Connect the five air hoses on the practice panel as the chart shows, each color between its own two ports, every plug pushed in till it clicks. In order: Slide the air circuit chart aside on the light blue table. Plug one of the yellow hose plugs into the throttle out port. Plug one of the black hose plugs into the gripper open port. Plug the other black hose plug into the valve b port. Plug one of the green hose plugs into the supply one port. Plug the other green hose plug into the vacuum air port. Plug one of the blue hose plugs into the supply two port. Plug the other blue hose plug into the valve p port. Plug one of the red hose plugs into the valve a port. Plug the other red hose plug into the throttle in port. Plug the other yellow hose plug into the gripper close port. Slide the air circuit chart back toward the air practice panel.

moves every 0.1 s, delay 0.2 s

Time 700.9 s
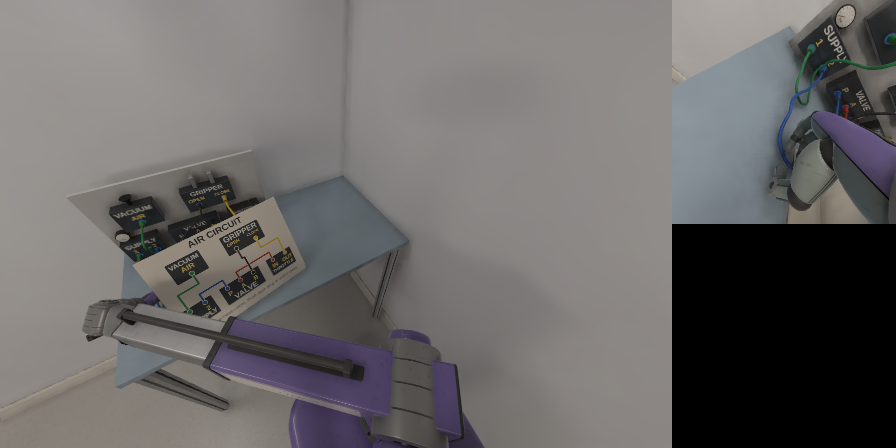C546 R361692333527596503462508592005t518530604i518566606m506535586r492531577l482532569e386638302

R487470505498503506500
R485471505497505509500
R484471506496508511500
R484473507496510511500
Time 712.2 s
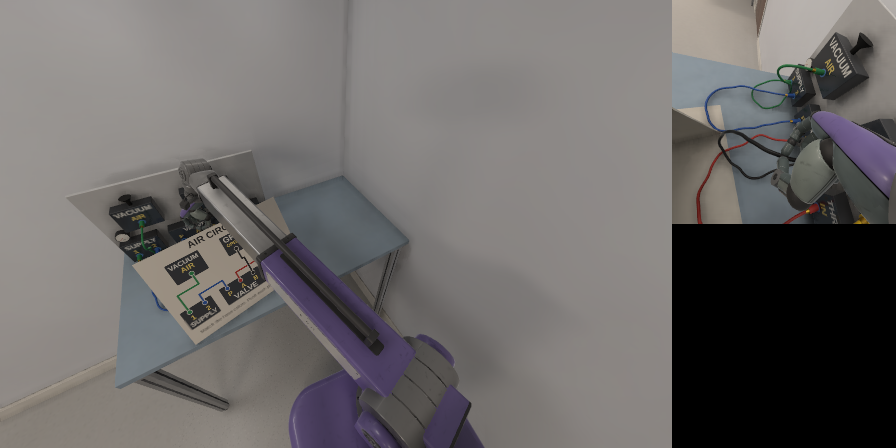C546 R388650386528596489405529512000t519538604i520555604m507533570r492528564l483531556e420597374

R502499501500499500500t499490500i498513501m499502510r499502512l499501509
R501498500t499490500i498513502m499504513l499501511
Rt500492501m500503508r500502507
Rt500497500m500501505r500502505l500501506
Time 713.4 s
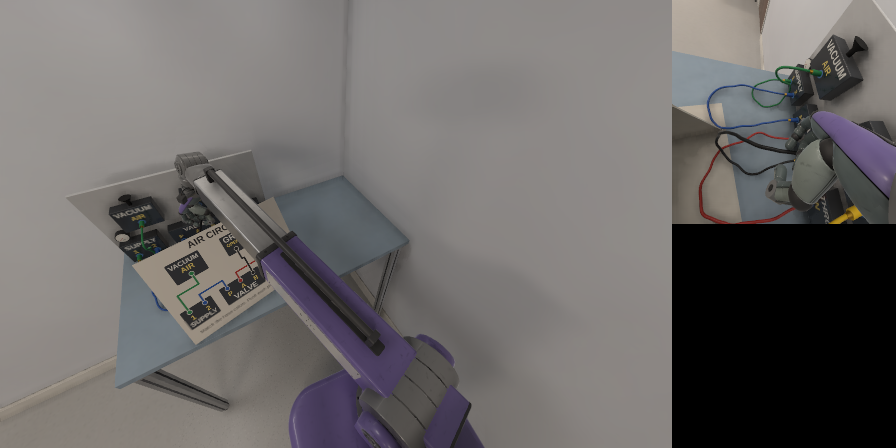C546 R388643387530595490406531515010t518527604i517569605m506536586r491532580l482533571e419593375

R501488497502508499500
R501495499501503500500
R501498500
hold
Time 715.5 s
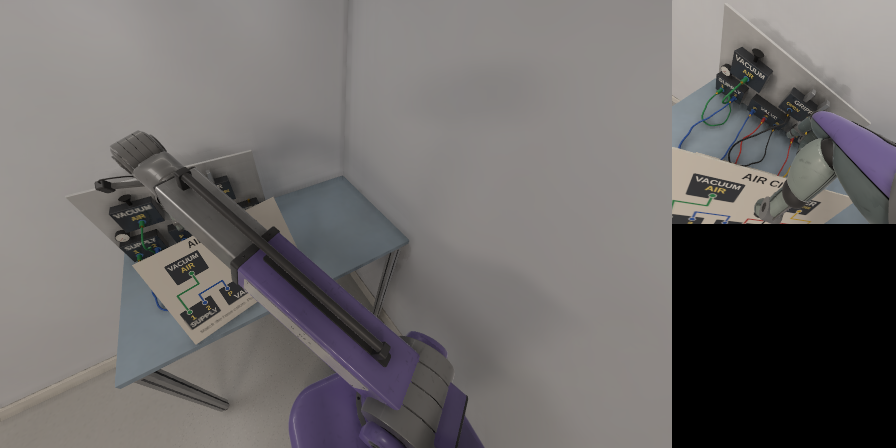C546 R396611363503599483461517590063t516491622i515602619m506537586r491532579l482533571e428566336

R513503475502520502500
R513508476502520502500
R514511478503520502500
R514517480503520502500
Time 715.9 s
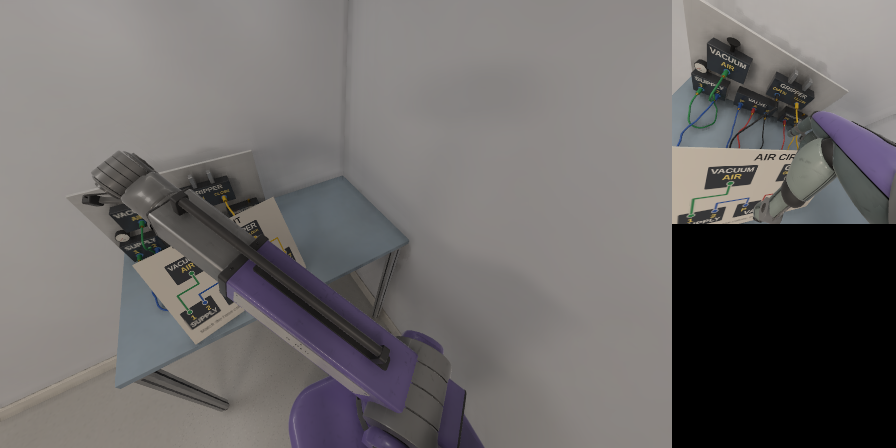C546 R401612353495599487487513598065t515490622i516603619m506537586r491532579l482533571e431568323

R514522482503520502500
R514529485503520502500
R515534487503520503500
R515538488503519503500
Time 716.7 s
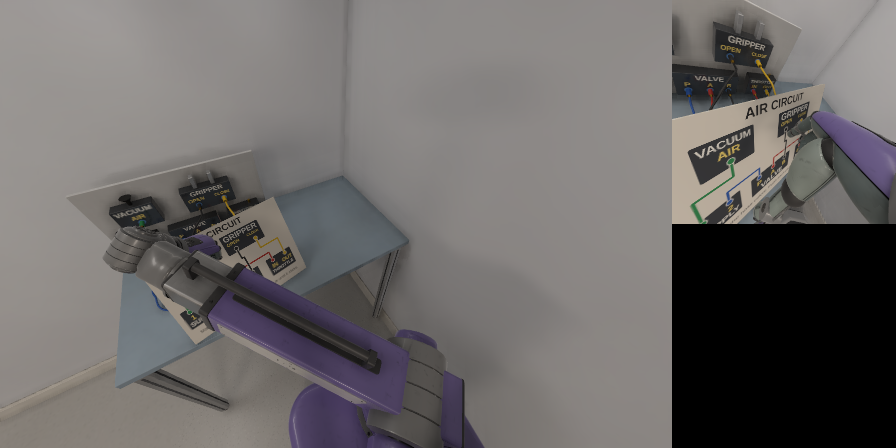C546 R411635340484599502541505591065t515490622i516603619m506537586r491532579l482533571e434590305

R516548489504518501500
R516551491504516502500
R515550492503512502500
R514549494502508502500
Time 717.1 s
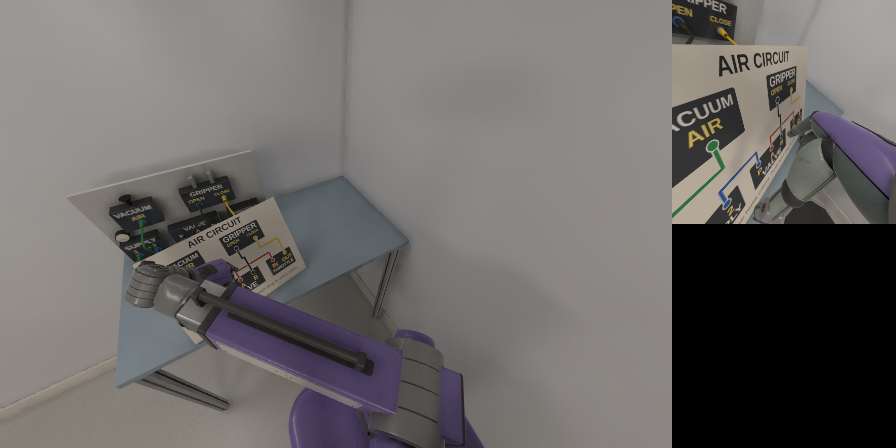C546 R417654337484598512563501577065t515490622i516603619m506537586r491532579l482533571e434606300

R513548494502506502500
R513546495502505502500
R512541496501504502500
R508528497501503501500
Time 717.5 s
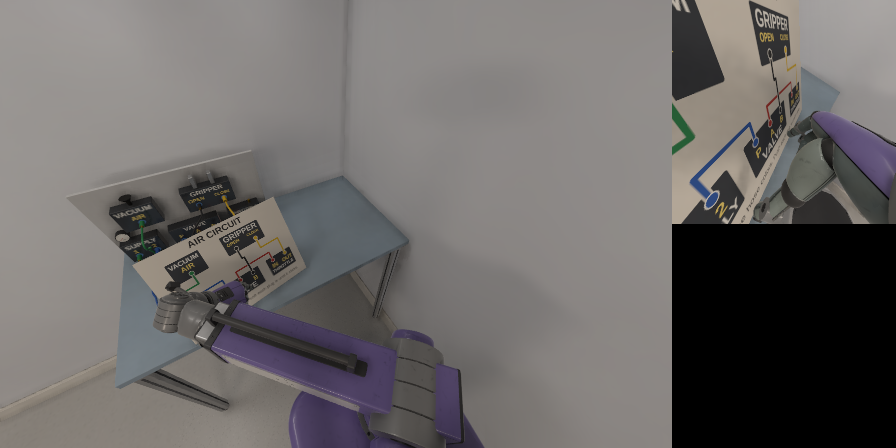C546 R422675334482597518572500570065t515490622i516603619m506537586r491532579l482533571e437624296

R504512499
R502503500
hold
hold
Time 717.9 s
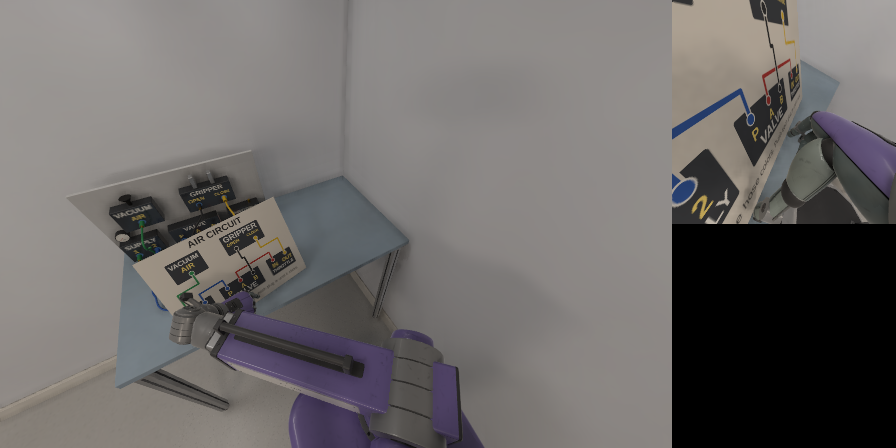C546 R424685334482596521574500567065t515490622i516603619m506537586r491532579l482533571e440634295

hold
R497499504
R494499507
R493500509
R494500509
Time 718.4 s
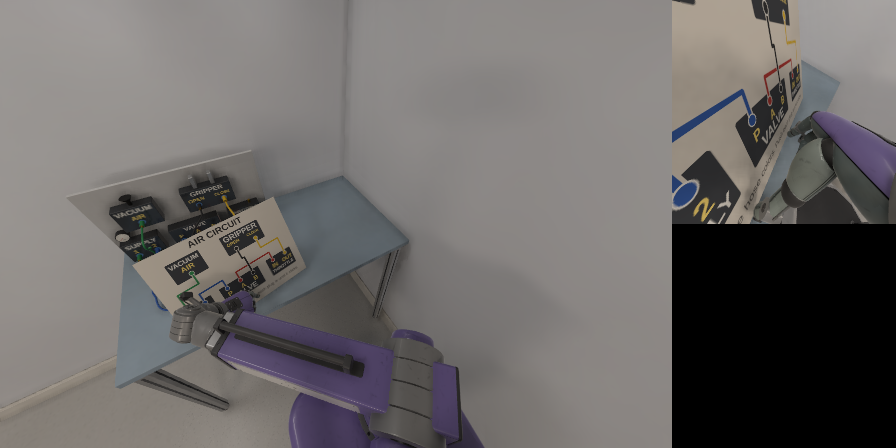C546 R424685334482596520574500567065t515490622i516603619m506537586r491532579l482533571e439634295

R496499511
R497499514t501501500
R497500518
R496500521
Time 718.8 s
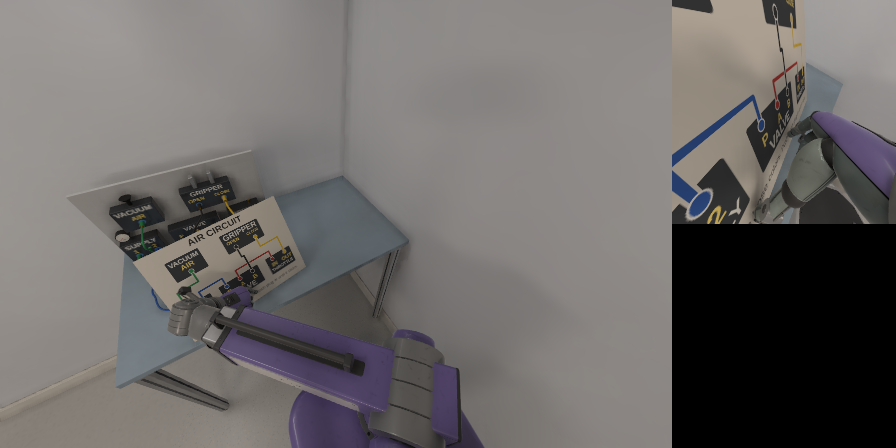C546 R421685338482596520574500567066t514489622i515603619m506537586r491532579l482533571e436634299

R497499522t502502500
R497499523
R497500524
R497500524
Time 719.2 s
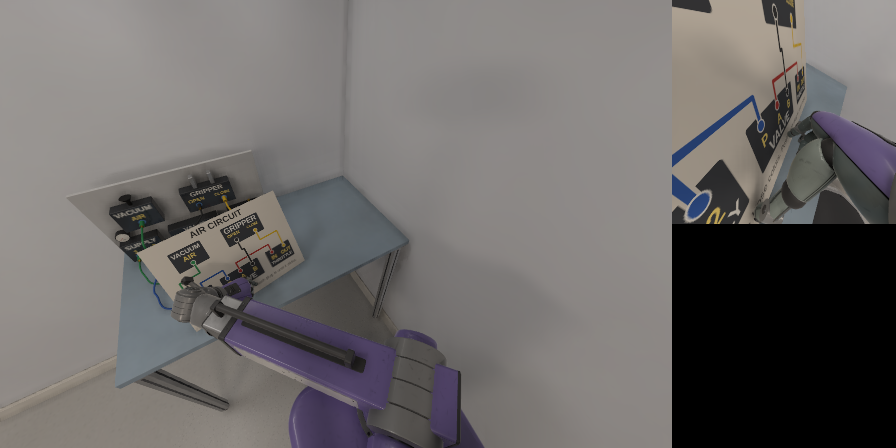C546 R419685348482596520574500567064t514490622i515603619m506537586r491532579l482533571e434634307

R498500523
R498500522t502500501
R499500520i501501500
R499499516
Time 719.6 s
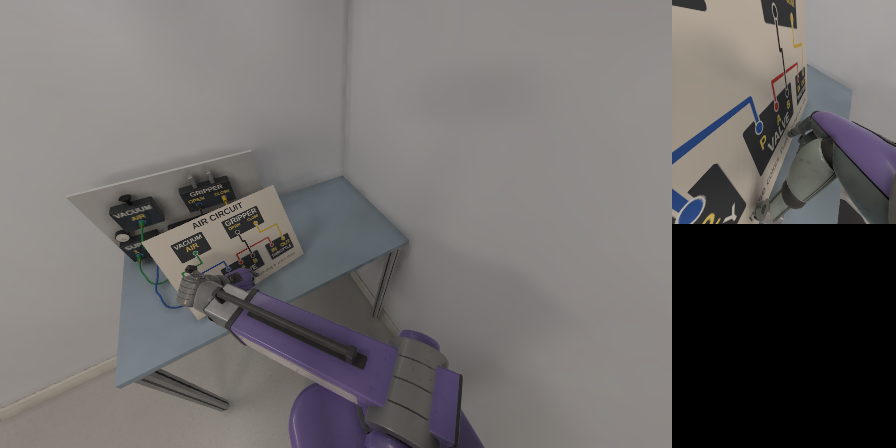C546 R418685357482596520574500567064t515490622i515603619m506537586r491532579l482533571e432634315

R500499513
R500500509
hold
hold
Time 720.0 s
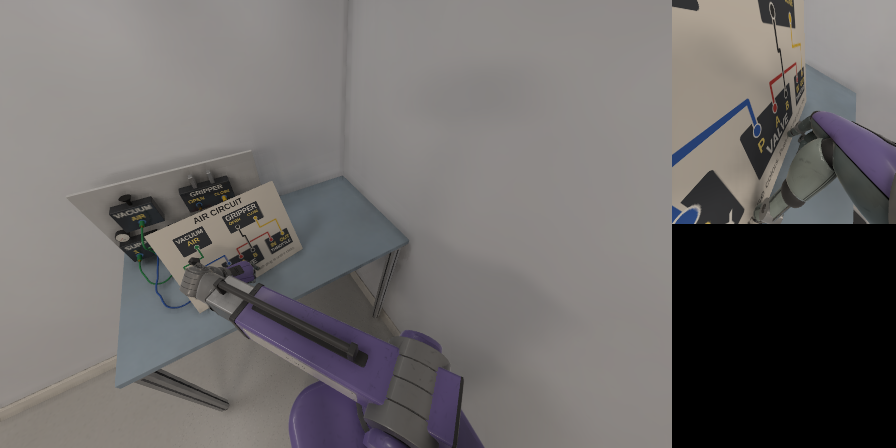C546 R418685362482596520574500567066t514489622i516603619m506537586r491532579l482533571e431634319

Rt503503501
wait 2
R501500504500501500500t503504500
R502500508500502500500
R502500510500503500500
R503500510500503500500
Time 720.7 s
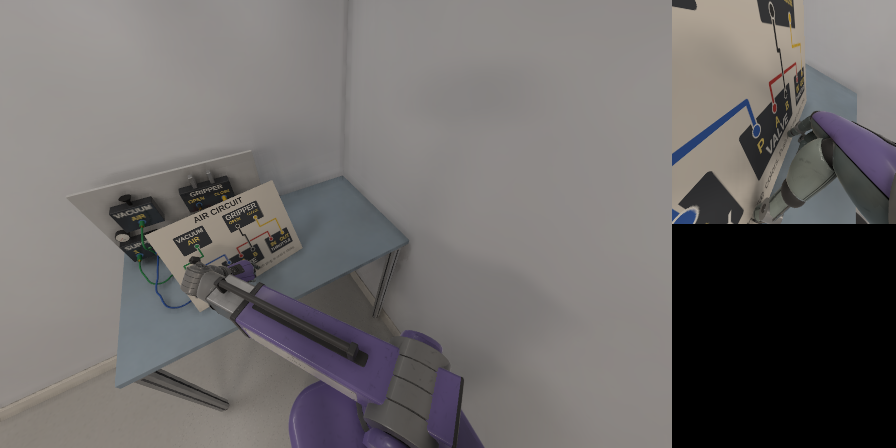C546 R418685363482596520574500567066t515489622i516603619m506537586r491532579l482533571e431635320

hold
hold
R503499498t504501501
R506498494
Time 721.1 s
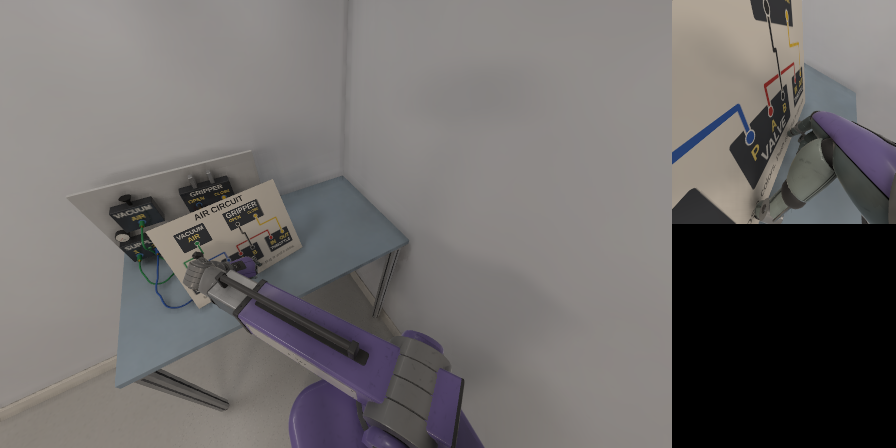C546 R419685366482596520576500565064t515491622i516604619m506537586r491532579l482533571e431635323

R511493488
R513487485t498499500i499500500
R510489489t497498499
R505495495
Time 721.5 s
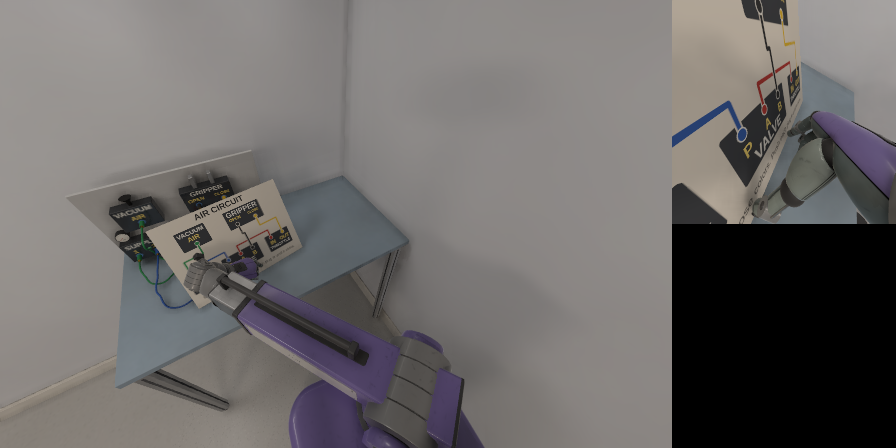C546 R421684364482596521576500565063t518492623i516604619m506537586r491532579l482533571e433634321

hold
hold
hold
R495478497500501501500
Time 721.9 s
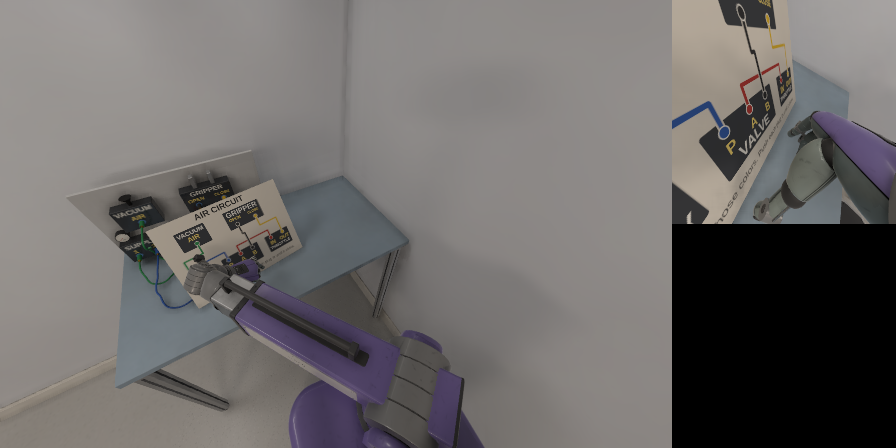C546 R423681361483596521576500565065t515490622i515604618m506537586r491532579l482533571e435632318

R489456493500501502500
R486443491500501503500
R486444492
R486444496501500502500
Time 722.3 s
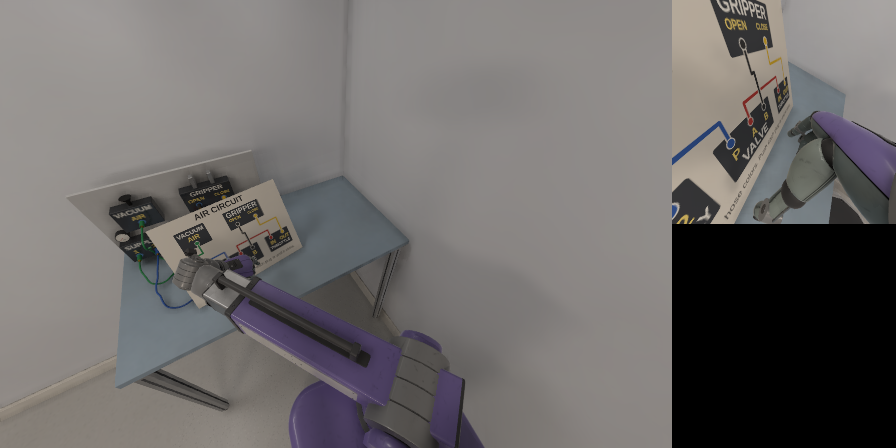C546 R420671359481596521577501564065t515490622i515604618m506537586r491532579l482533571e433625317

R485443499501500502500
R485444503500500503500
R486444507500501503500
R487444512
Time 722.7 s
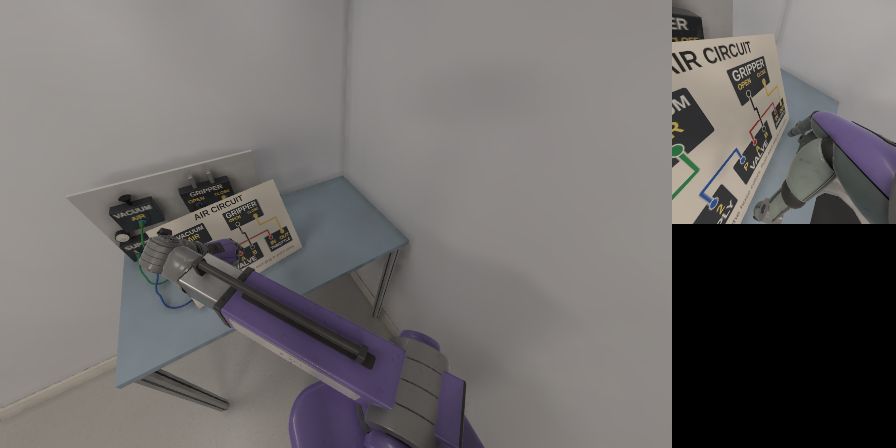C546 R414648358478595521577503563065t515490622i515604618m506537586r491532579l482533571e429606316

R487445515501501502500
R487446518
R487446519501500502500
R485449522500501502500
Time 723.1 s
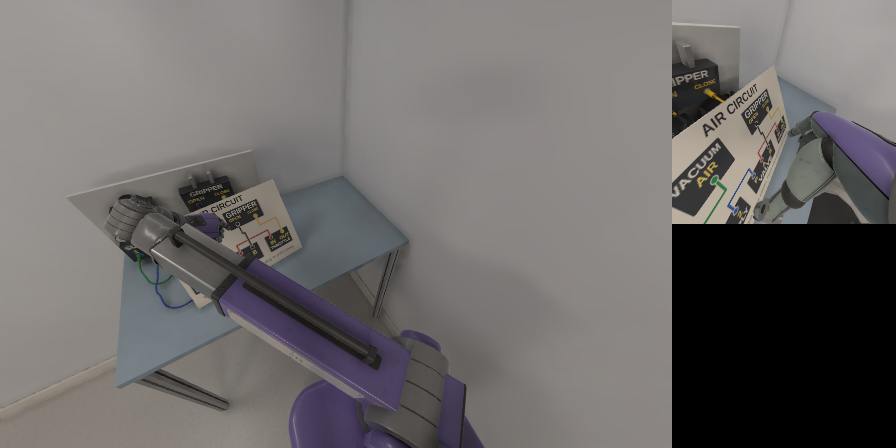C546 R408626362476595522578506562065t515490622i515604618m506537586r491532579l482533571e423588320

R482454525500501502500
R478463531
R476472535501501501500
R475481537
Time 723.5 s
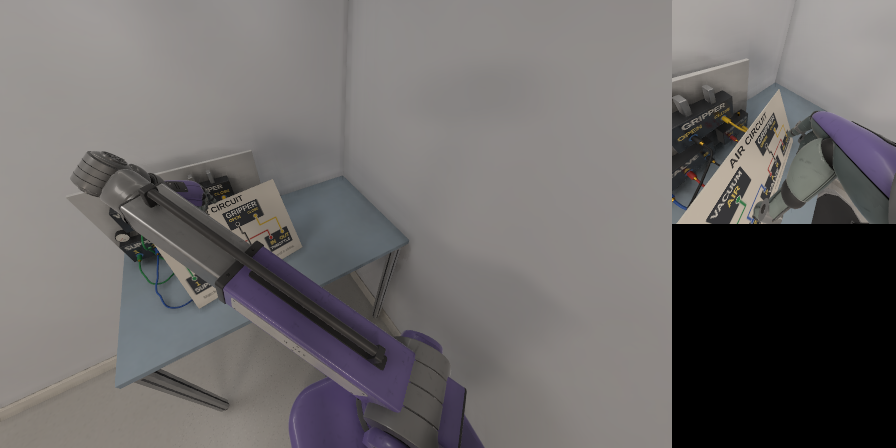C546 R401607371474594522578507562065t515490622i515604618m506537586r491532579l482533571e416570328

R476486534500501501500
R485492523
R493496511
R499498502501500501500
